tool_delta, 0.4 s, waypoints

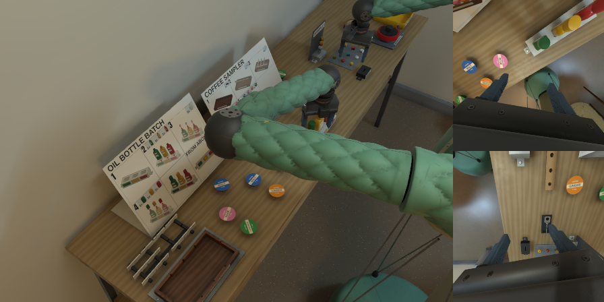R 506 1072 1443, 0 100 0, -92 0 40, 80. L 305 1072 1051, 0 100 0, 99 0 16, 80. Base. Camera 1270, -1 75 66, 100 1 0

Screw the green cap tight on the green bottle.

done
